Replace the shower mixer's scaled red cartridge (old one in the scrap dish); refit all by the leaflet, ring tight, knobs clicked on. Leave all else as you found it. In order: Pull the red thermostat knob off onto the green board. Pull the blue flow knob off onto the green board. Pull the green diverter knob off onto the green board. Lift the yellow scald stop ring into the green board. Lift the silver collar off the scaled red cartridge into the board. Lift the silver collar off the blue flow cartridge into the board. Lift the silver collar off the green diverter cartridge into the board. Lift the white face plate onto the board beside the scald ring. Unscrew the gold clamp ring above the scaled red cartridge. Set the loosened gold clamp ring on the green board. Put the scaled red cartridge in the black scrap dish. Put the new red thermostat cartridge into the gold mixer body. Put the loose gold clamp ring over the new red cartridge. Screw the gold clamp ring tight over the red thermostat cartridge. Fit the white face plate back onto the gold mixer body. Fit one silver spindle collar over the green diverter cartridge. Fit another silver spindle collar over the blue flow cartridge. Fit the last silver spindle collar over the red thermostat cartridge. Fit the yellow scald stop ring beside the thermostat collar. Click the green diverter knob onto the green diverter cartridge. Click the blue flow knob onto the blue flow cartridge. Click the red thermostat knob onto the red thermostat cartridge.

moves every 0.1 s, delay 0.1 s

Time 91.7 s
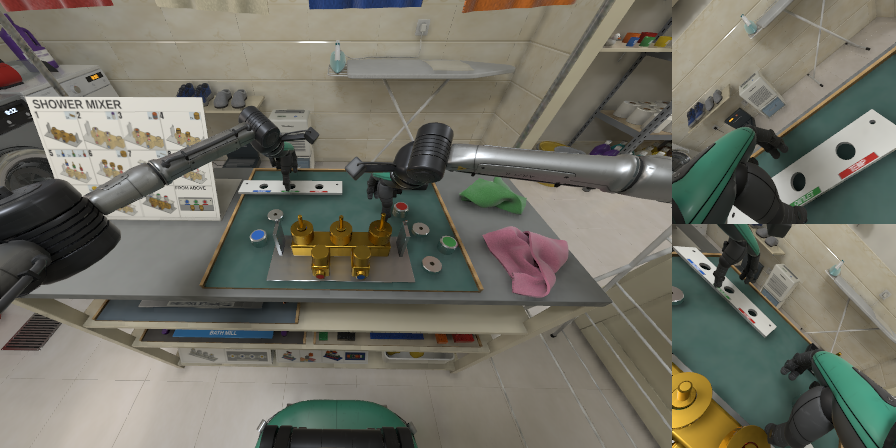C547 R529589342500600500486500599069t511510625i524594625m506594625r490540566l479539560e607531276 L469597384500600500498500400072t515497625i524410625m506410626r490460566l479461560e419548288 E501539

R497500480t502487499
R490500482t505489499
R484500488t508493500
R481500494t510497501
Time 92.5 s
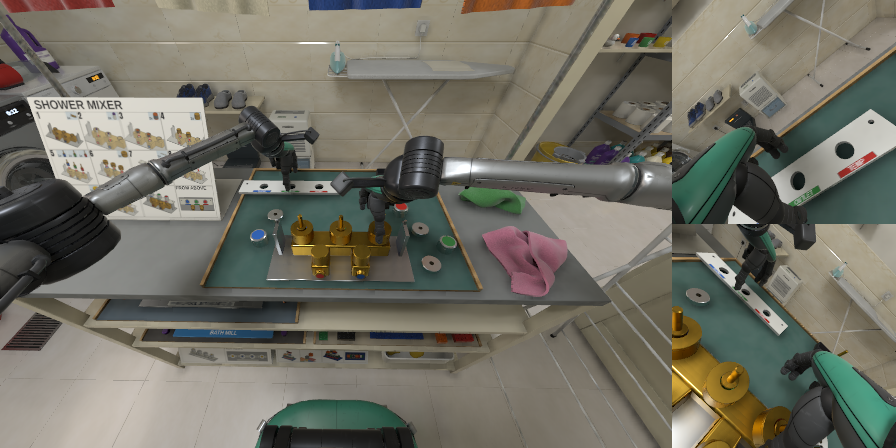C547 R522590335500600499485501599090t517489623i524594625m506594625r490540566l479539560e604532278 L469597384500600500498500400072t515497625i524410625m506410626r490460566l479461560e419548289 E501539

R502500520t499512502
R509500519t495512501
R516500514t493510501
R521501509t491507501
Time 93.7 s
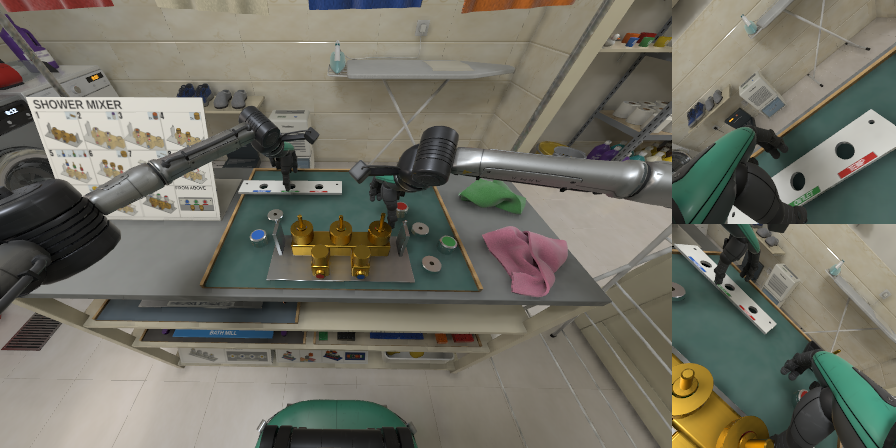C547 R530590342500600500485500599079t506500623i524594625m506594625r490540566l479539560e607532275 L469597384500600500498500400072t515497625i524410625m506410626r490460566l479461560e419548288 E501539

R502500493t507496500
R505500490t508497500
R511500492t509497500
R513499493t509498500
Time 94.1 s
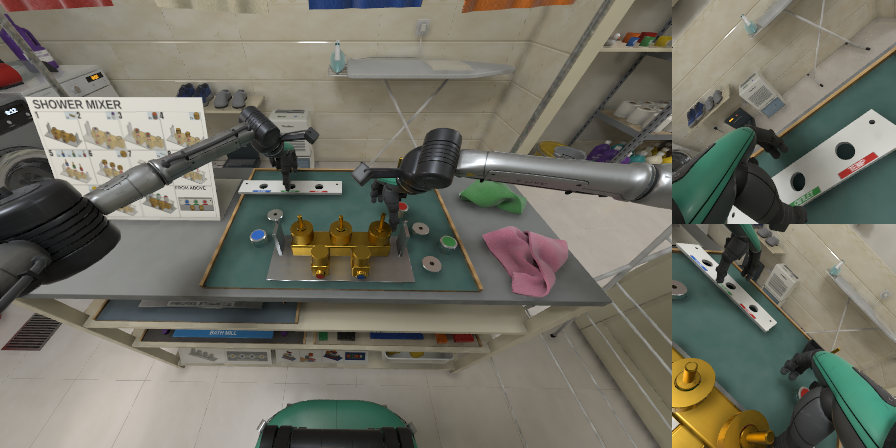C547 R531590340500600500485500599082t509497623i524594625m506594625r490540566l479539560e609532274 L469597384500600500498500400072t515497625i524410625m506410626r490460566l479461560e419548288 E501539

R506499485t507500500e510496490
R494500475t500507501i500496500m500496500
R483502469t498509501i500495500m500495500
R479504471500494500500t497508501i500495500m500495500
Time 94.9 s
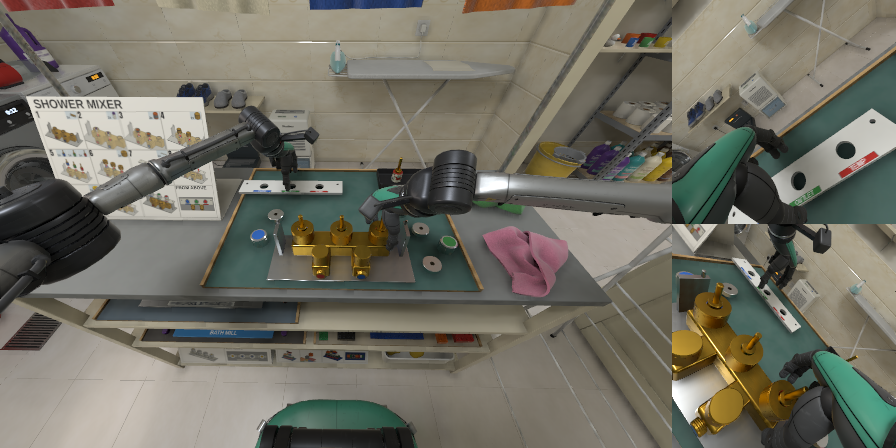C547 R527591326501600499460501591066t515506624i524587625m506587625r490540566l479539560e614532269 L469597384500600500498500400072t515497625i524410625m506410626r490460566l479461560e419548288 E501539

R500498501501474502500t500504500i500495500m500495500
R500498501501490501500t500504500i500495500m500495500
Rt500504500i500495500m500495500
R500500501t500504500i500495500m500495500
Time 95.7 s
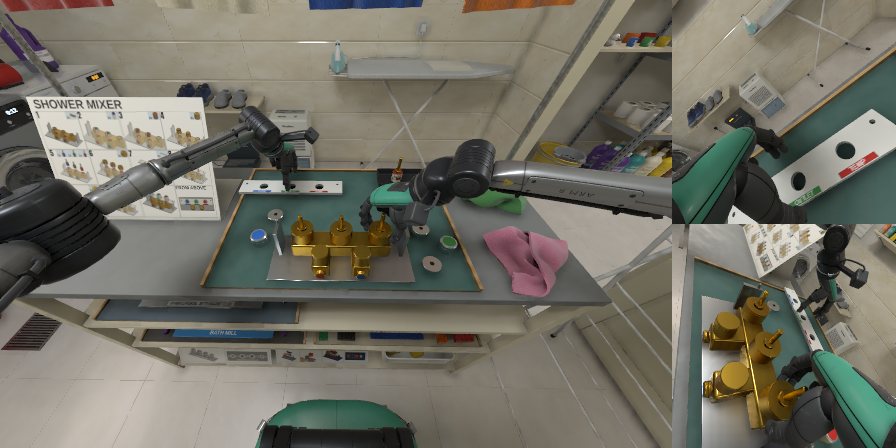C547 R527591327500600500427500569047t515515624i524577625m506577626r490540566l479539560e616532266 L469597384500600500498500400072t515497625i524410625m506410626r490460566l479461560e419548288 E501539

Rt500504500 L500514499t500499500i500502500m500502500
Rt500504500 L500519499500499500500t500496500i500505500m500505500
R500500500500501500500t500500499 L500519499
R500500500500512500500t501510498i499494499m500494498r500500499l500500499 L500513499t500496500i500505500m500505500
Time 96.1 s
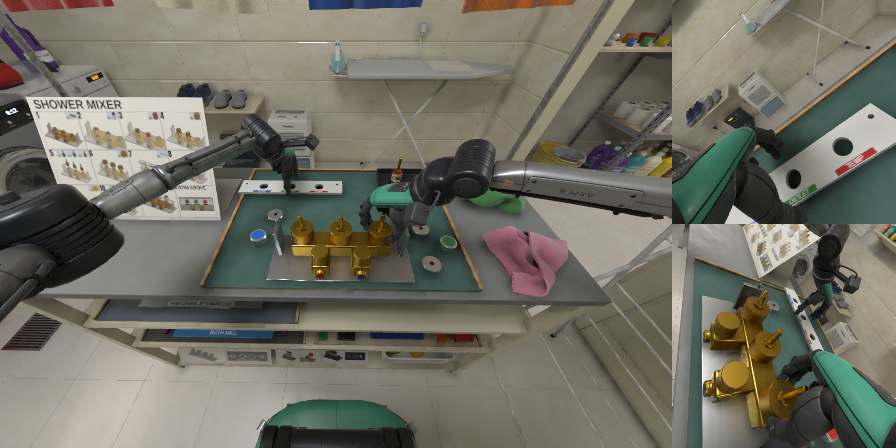C547 R527591326500600500427500569045t515518625i524578625m506579626r490540566l479539560e616532266 L469602384500600500499500400069t515496625i524412625m506412626r490460566l479461560e420550288 E501539

R500500500500526500500t502523495i499488498m499488497r500500497l500500497e497496504 L500506500t500496500i500505500m500505500
R500499500500535500500t503534490i498482497m499483495 Lt500496500i500505500m500505500
R500499500500537500500i498483497r500500497 Lt500496500i500505500m500505500
R500499500500538500500t503533489i498482496m500483495r500500497l501501498 Lt500496500i500505500m500506500
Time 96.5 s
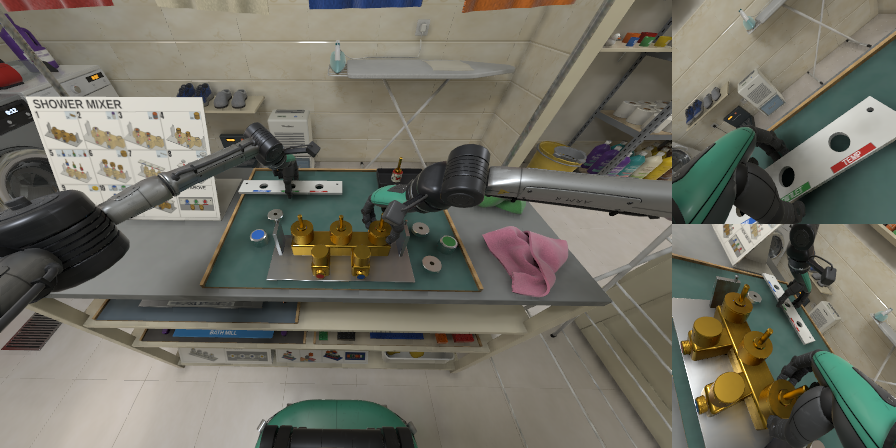C547 R527591326500600499445501583041t515520624i524577625m506577625r490540564l479539558e615531267 L469605384500600500499500400059t515491625i524417625m506417626r490460566l479461560e420552288 E501539

R500499500500538499500l501501498 Lt500499500i500501500m500501500
R500499501500538499500r500500497l501501498 Lt501491500i499503500m500504499r500500498l500500499
R500499501501538499500r500500497l500500498 Lt501482498i499507499m500507498r500500497l500500497
R501499501501538500500 Lt501478497i499509499m500509497l501500497
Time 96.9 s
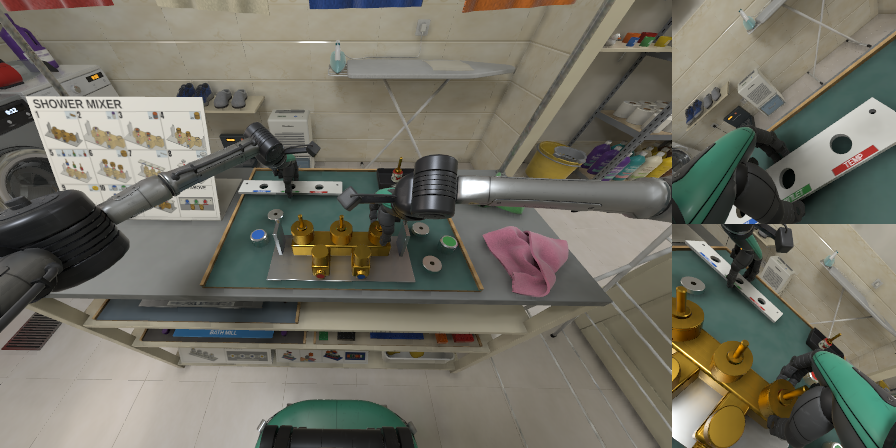C547 R527591326500600499500501600040t515521624i525576625m506576625r490540561l479540555e608532275 L469605384500600500499500400056t515491625i524420626m506420626r490460566l479461560e420552288 E501539

R501499501500537500500r500501497l500500498 Lm500510497r500500497
R501499501500527499500 Lt501479497i499512498m500512497r500500497l501499497
R501499500500513499500
Rt506534489r500501499l500501498 Lr500500497
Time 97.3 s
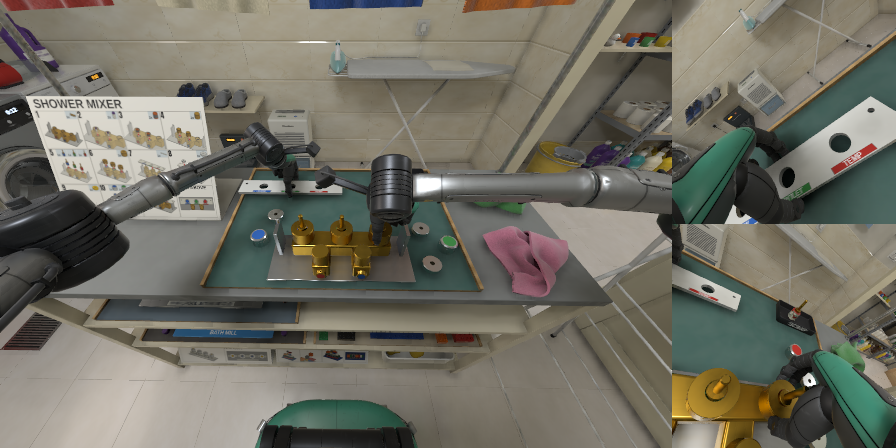C547 R527591326500600500546500589040t513520624i525575625m506576625r490541558l479540553e598533282 L469605384500600500499500400053t515488624i524421625m506420625r490460562l479461556e420552288 E501539

Li499511499r500500497l500500498
hold
Rt507534489r499501499 Lr500499497l500500498
hold
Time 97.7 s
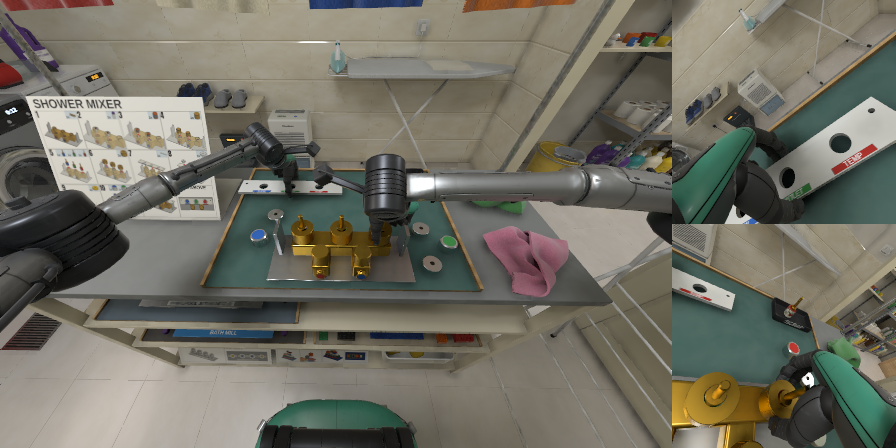C547 R527591326500600500548500588040t513520624i525575625m506576625r490542556l478541551e597533283 L469605384500600500499500400053t515489624i523421625m506421625r491460558l479460553e420552288 E501539

L501499499
Lt501478497r499499499l500499499
Rt508534489m500485496r500501500
hold
Lr500498499l500499499
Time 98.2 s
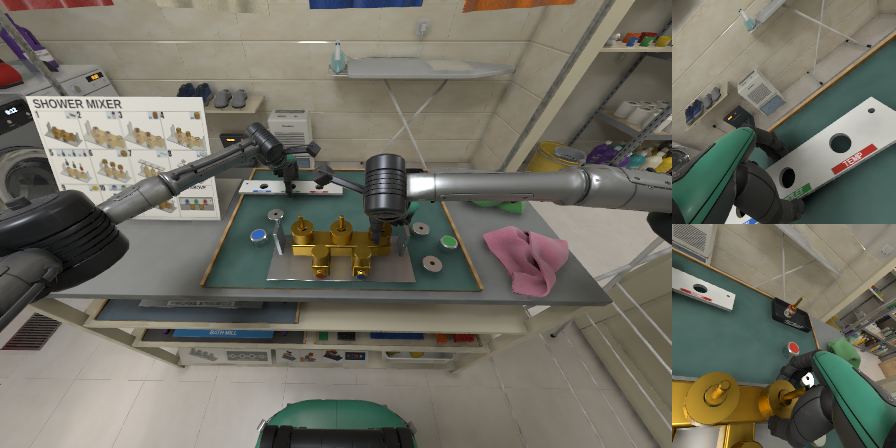C547 R527591326500600500548500588040t513520624i525575625m506576625r490542556l478541551e597533283 L469605383500600500499500400053t515489625i523421625m506421625r490459557l479459551e420552288 E501539

hold
Rt504522495i497490498m500491498
Rt501504500i499498500m500498500
Rt500499500i500501500m500501500
Rt500499500i500502500m500501500
Rt500499500i500502500m500502500
Rt500499500i500502500m500503500
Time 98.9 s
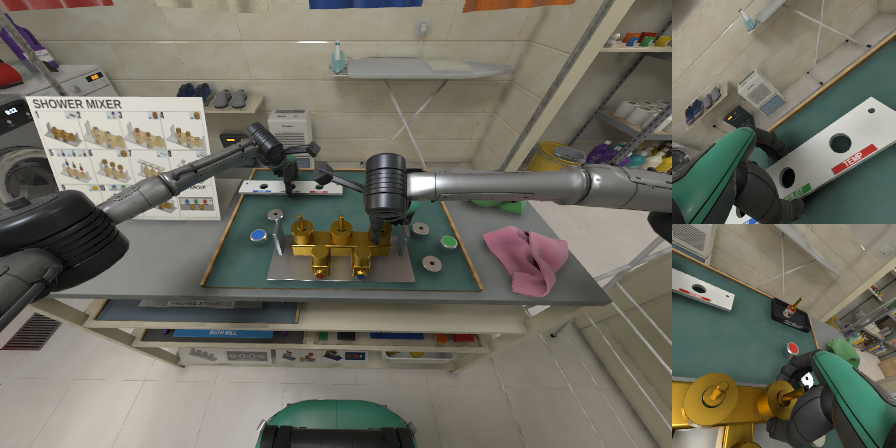C547 R527591326500600500548500588045t514517625i525577625m506577625r490543556l478541551e597533283 L469605383500600500499500400053t515489625i523421625m506421625r490457556l478458551e420552288 E501539

R500500500t500492499i500507500m500507500r500498502l500499501
Rt501489499i499508500m500508500r500498504l500499503
Rt501493500i499505500m500505500r500498507l501498507
Rt501498500i499501500
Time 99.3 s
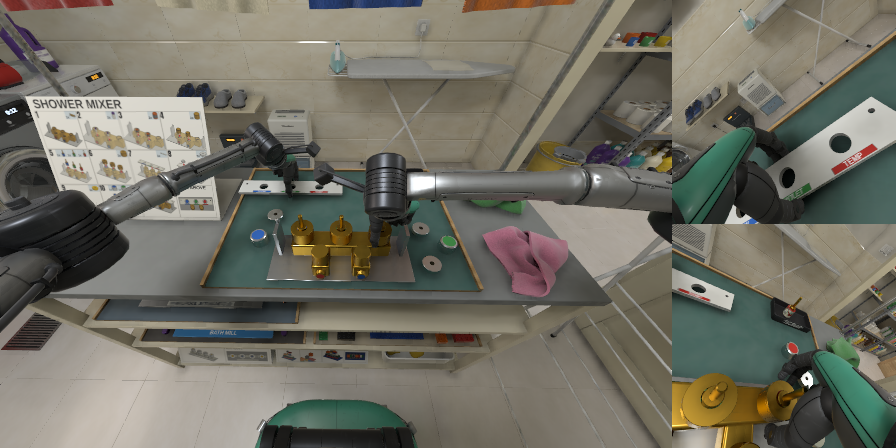C547 R527591327500600500548500588060t514509624i525584625m507584625r490541559l478540553e597533283 L469605383500600500499500400053t515489625i523421625m506421625r490457556l478458551e420552288 E501539

Rr500499504l501500503
Rr500500502l500500502
Rt500501500r500500502l500500502
Rr500500502
R500499499500493500500
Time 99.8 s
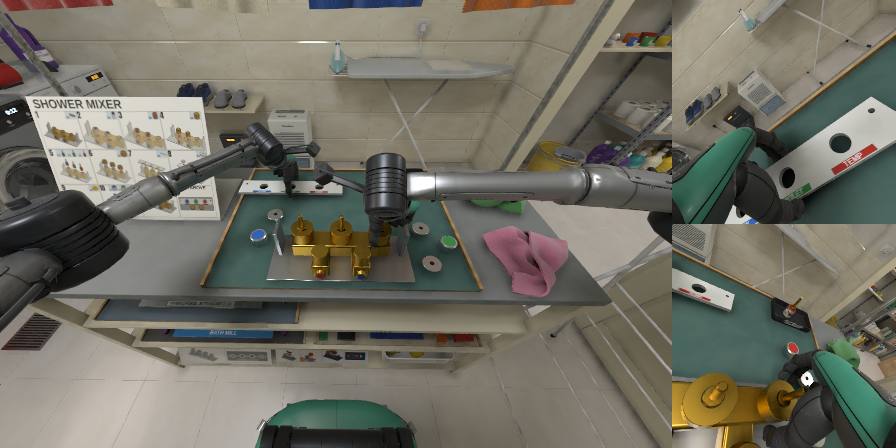C547 R527591326500600500548500588061t515509624i524584625m507585625r490540565l478539559e597533283 L469605383500600500499500400053t515489625i523421625m506421625r490457556l478458551e420552288 E501539

R500500499500477500500
R501500500500462500500
R501499500500454501500e535494471
R500498500500452501500
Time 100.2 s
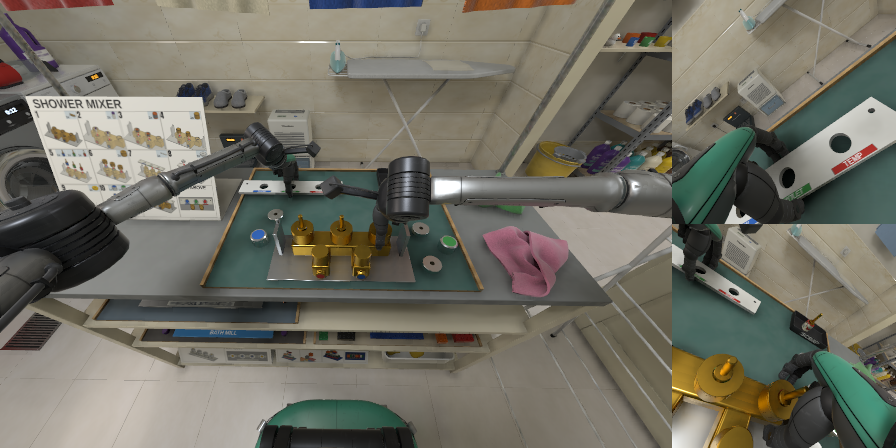C547 R527592326501600499515501599060t515509624i524584625m507585625r490540566l478539559e603533279 L469605383500600500499500400053t515489625i523421626m506421625r490457556l478458551e420552288 E501539

R500499499500452501500
R500500499500452501500t500505500i500495500m500495500 L500500500
R501499500500452501500t500506500
R501498501500459502500i500495500m500495500
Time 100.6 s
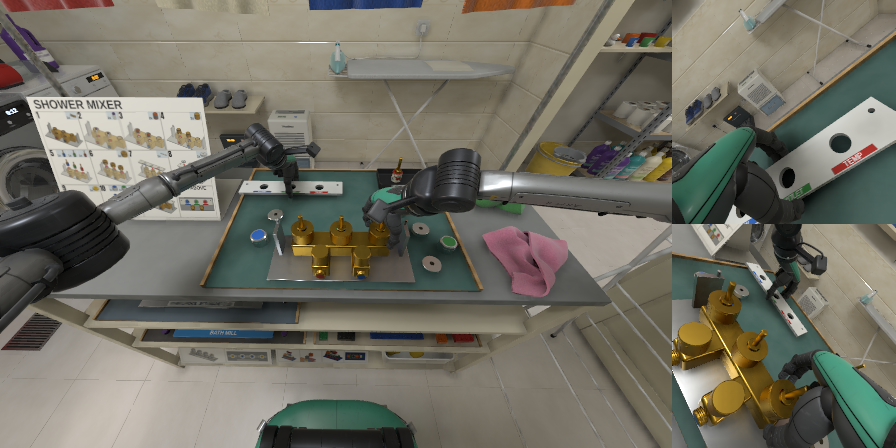C547 R527592326501600499450501587056t515511624i524582625m507582625r490540566l478539559e614532269 L469605384500600500499500400053t515489625i523421626m506421625r490457556l478458551e420552288 E501539

R500498501501477502500t500504500i500495500m500495500
R500499501501492501500t500504500i500495500m500495500
Ri500495500m500495500
Rt500504500i499500500m500500499
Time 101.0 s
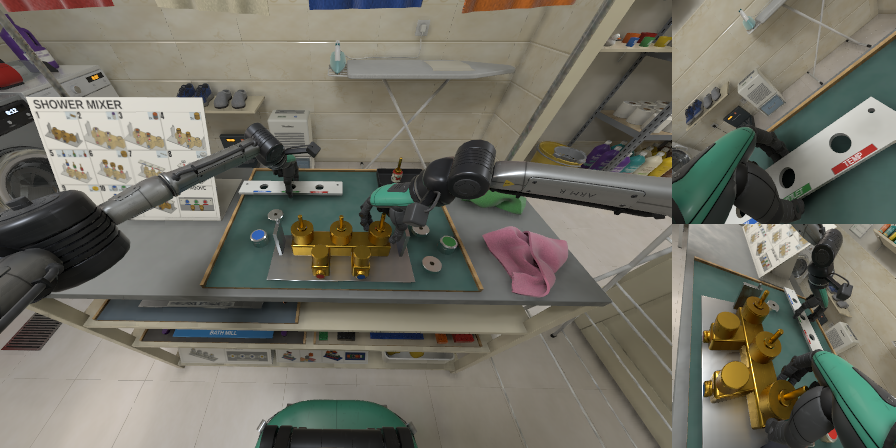C547 R527591326500600500428500569046t515516624i524577625m506578626r490540566l478539559e616532266 L469605384500600500499500400053t515489625i523421626m506421625r490457556l478458551e420552288 E501539

Rt500499500i499499500m500499499
Rt501510499i499494499m500494498r500500499l501500499
R500499500500501500500t502522495i499487498m499487497r500500497l501500497
R500499500500510500500t503533490i498481496m499482495
R500499499500522500500r500500497
R501499500500530500500t503533490i498482496m500482495r500500497l501500498e495497506 Lt500478497i500510499m499511498
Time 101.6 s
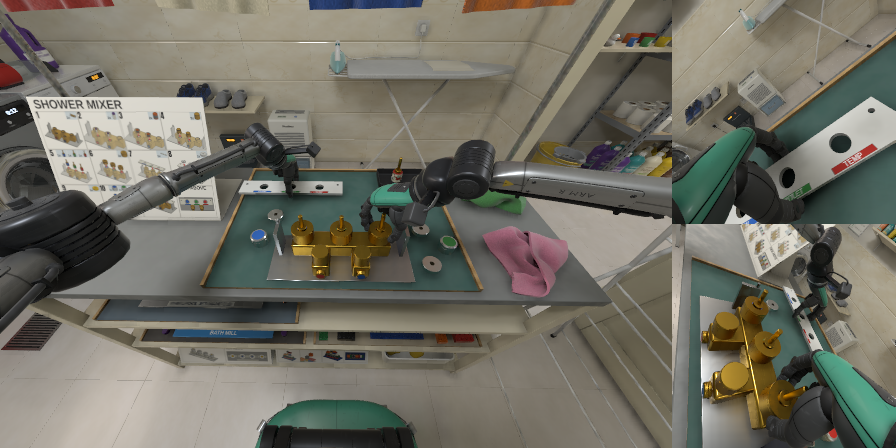C547 R527591327500600500428500570041t515519624i524575625m506576625r490540564l479539558e616532266 L469605384500600500499500400053t515489625i523421626m506421625r490457556l478458551e420552288 E501539

R501499500500532500500t505532490l501501498
R502499501500532499500t508532490m499481494r500500497l500500498
R502499501500532499500m498480494r500501497l500500498
R503499501500524499500t513533490l500500498
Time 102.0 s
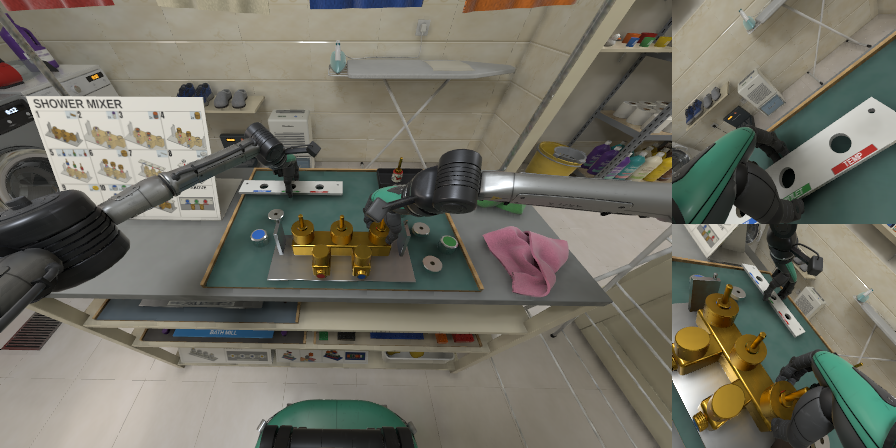C547 R527591326500600500465500594039t508520624i526573625m508576625r490540561l479540555e613531269 L469605384500600500499500400053t515489625i524421626m506421626r490457556l478458551e421552288 E501539

hold
Rt517533490m497479493r500501498l500501498
hold
Rt518533489
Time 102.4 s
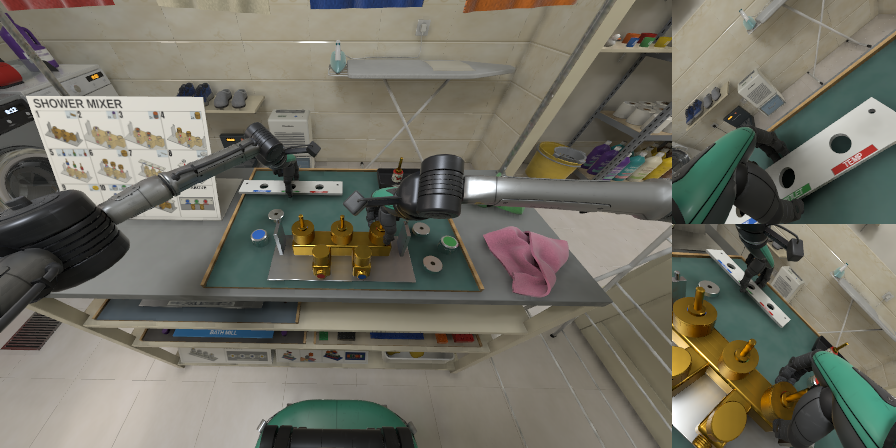C547 R526591326500600500483500599039t507520623i526572625m508577626r490541558l479540553e611531272 L469605384500600500499500400053t515489624i524421626m506421626r490457556l478458551e421552288 E501539

Rt511521496i497491498m498487497
Rt500504500i499498500m501499500r500500501l500500501 Lt501477496i499511498
Rt498499500i499500500m501502500
R502500500500502500500t498499500i499500500m502502500
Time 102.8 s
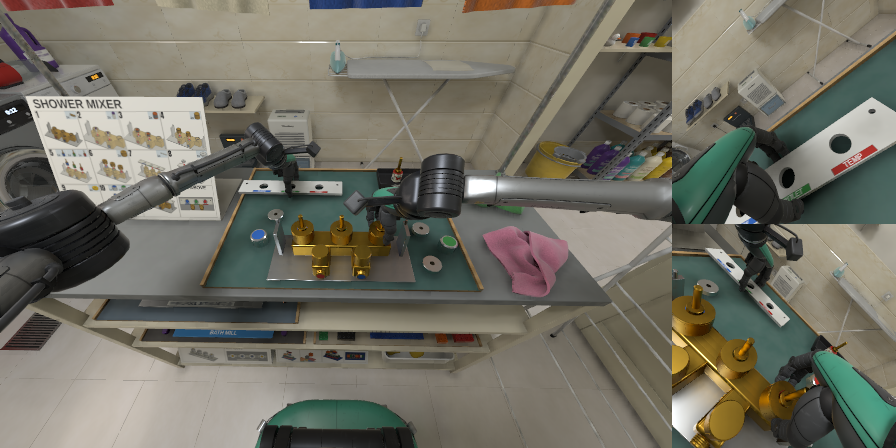C547 R527591326500600500484500599040t509520624i527574625m506576626r490541557l478541552e611531272 L469605384500600500499500400053t514488624i524421626m506421626r490457556l478458551e420552288 E501539

Rt499499500i499501500m502503500
Rt499498499i499501499m501503500
Rt502492500i499506500m500507500r500500502l500500502
Rt504490500i498510500m499508500l500500503
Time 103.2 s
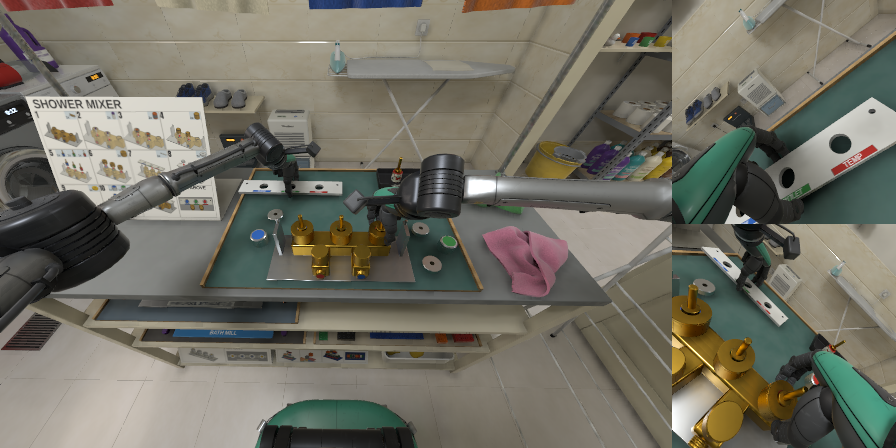C547 R527591327500600500485500599045t508517624i527577626m508579626r490541558l478541552e610531272 L469605384500600500499500400053t514488624i524421625m506421626r490457556l478458551e420552288 E501539

Rt506493501i498509500m499505500r500497504l500499503
Ri498504500m499501500r500498504l500500503
Rt503500501i499500500m499498500 L500499500
Rt502501500r500500502l501500502 L500497500
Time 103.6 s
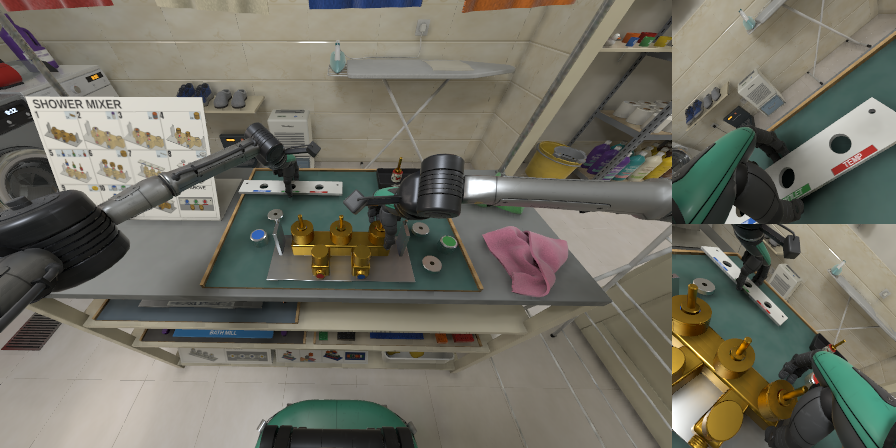C547 R527591327500600500485500599062t513508624i524586625m507586626r490539562l478540556e610531272 L469605384500600500499500400053t514488624i524421625m506421626r490457556l478458551e420552288 E501539

Ri500499500r500500502 L500494500
Rl500500501 L500489500e498492501
Rl500500501 L502486497
Rr500501501 L505482491
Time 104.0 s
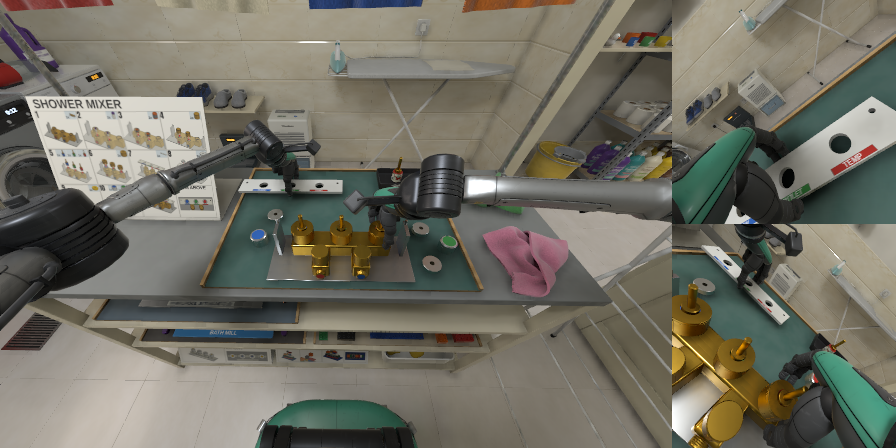C547 R527591326500600500485500599060t515510624i524585626m506584626r490539565l479540558e610531272 L469603383500600500499500400053t514488624i524421625m506421626r490457556l478458551e420551288 E501539

R500498499r500501501l501499502 L511481482
R500495499l500499501 L517477473
R500491500l500499501 L522474466
R500485500 L526472461
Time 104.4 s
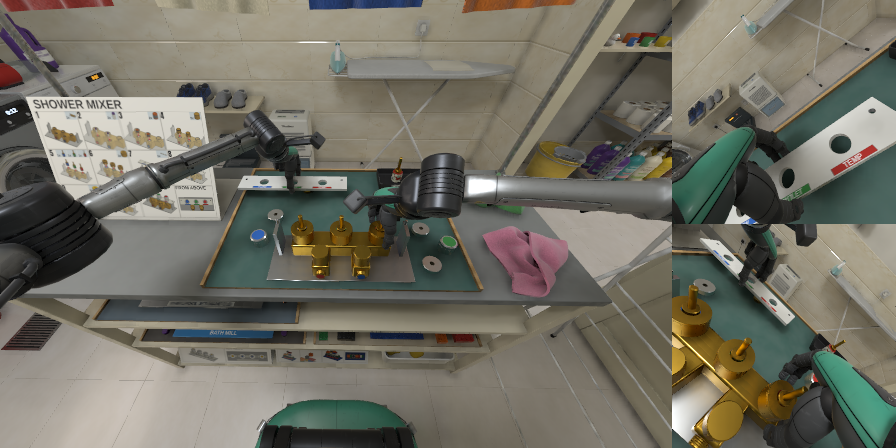C547 R527591326500600500485500599060t515510624i524585626m506584626r490540566l479539560e610531272 L473596377500600500499500400053t514488624i524421625m506421626r490457556l478458551e416548287 E501539

R504481498500501500500 L527473459
R513480494500502500500t501506500i500498500m500497499l501500499 L528474458e496490500
R524482490500503500500t500501500i500499500m500498500l501500500 L527474457t503477497
R537485486500504500500t500504500i500498500m500498500 L528475456
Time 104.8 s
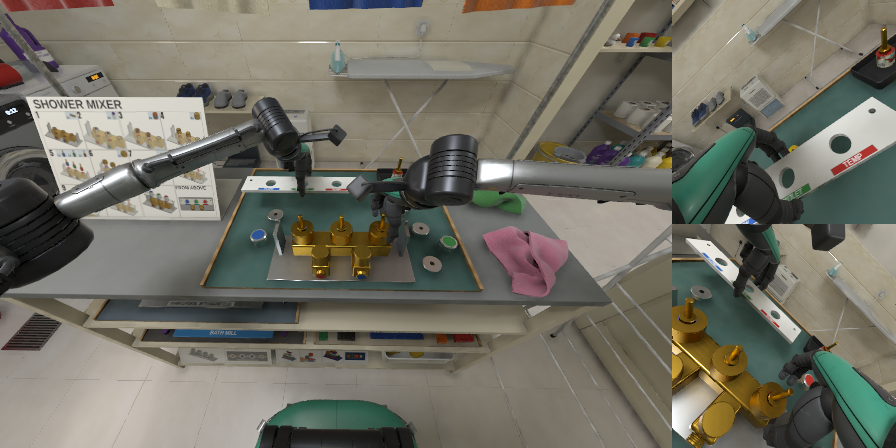C547 R529584326500600500486500599058t515510624i524584626m506584626r490540566l479539560e612529270 L483586361500600501499501400053t514488624i524421625m506421626r490457556l478458551e413546286 E501539

R546492482500504500500t500499500i500498500 L529476456
R550503481499504500500 L529477456
R545516482499505500500 L529479457e512491507
R534530486499505500500 L528484458
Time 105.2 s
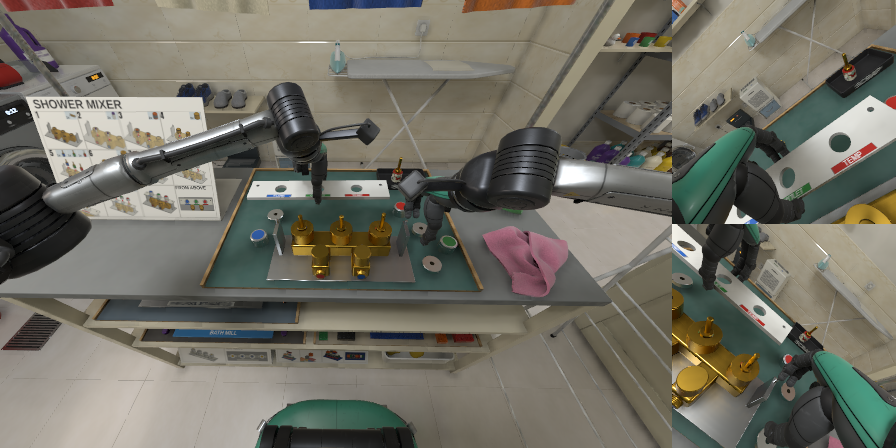C547 R543580320500600500491500600054t515513624i524582626m506582626r490540566l479539560e623530253 L493577346500600501499501400053t516489624i524421625m506421626r490457556l478458551e415543287 E501539

R522536490500504500500 L524490462
R511534495500503499500 L519499470499501500500
R504524498500502499500 L513506481t500477496
R501512500 L506509491
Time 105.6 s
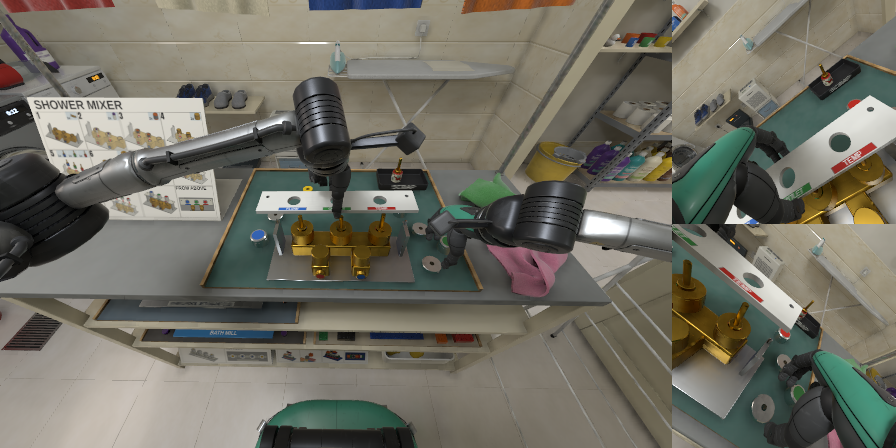C547 R556592315500600500497500600055t515512624i524582626m506582626r490540566l479539560e628534243 L503572330500600501499501400053t516489624i524421625m506421626r490457556l478458551e420542290 E501539

R500503500 L502507497
hold
L500501499
hold
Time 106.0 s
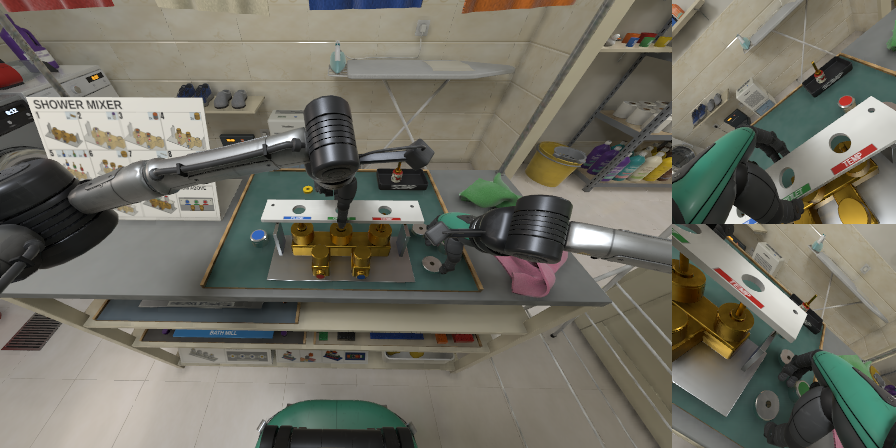C547 R557597315500600499499501600055t515512624i524582626m506582626r490540566l479539560e627535243 L506575327500600500498500400053t515488624i524421625m506421626r490457556l478458551e421543290 E501539

hold
L500499500
hold
R500503500 L500500500
R500510500 L500504500501499501500
R499517500500501501500t500504500i500496500m500495500 L500509501501498502500
